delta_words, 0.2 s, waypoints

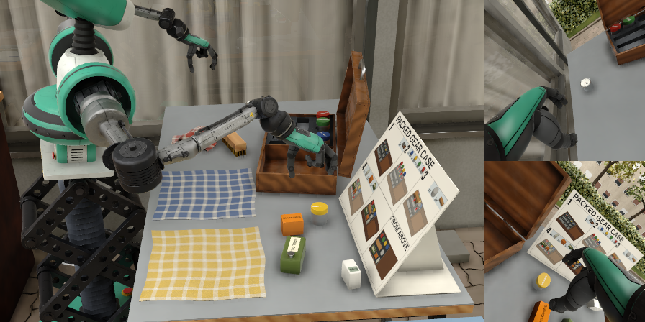R 153 723 1331, 9 100 1, 99 -9 5, 80, tips 15 0 124, 24 94 126, 6 96 125, -10 40 66, -21 39 60. L -167 701 2117, 4 100 1, -94 5 -33, 62, tips 15 -8 124, 24 -85 125, 6 -85 126, -10 -41 66, -22 -39 59. Base. Camera 1702, -1 46 89, 100 3 0

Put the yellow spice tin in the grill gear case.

R right 15 down 24 away 5 cw 6 tipright 1 close 8t500505500i500496500m500495500r500500500l500500500 L right 0 tipaway 0 close 1t500500500i500500500m500500500r500500500l500500500 B500500500
